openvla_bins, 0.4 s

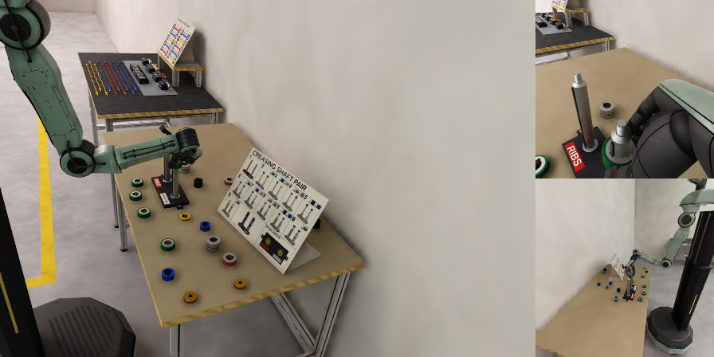R -360 -64 1527, -58 55 60, 44 -41 80, 27, tips 19 24 149, 20 85 150, 8 54 76, -13 52 68. Base. Camera 947, 13 -85 -51

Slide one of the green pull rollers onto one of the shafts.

121 177 157 128 128 127 25 127 129 128 128 128 128 128 128 128 128 128 128 128 128 128
